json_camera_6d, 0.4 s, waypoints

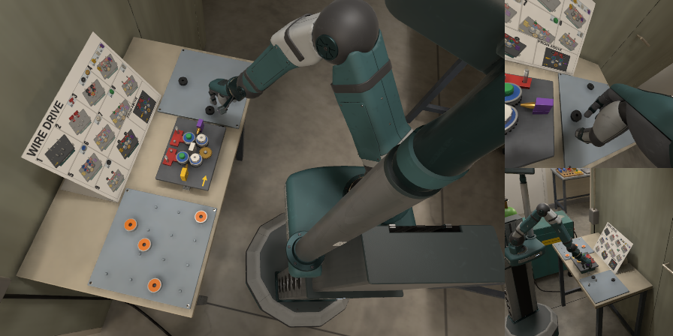R -111 -203 1027, -13 45 88, -60 -74 29, 15, tips 15 26 124, 15 68 125, 7 43 74. Base. Camera 1827, 5 -39 -92
{"arm": {"position": [-0.111, -0.203, 1.027], "rotation": [-0.786, 0.495, -0.370, -0.603, -0.743, 0.288], "gripper": 0.015, "thumb": [0.015, 0.026, 0.124], "index": [0.015, 0.068, 0.125], "middle": [0.007, 0.043, 0.074]}, "base": [0.000, 0.000, 0.000]}

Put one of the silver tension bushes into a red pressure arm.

{"arm": {"position": [-0.049, -0.267, 1.098], "rotation": [-0.881, 0.357, -0.310, -0.451, -0.830, 0.328], "gripper": 0.015, "thumb": [0.015, 0.027, 0.124], "index": [0.016, 0.068, 0.126], "middle": [0.006, 0.043, 0.074]}, "base": [0.000, 0.000, 0.000]}
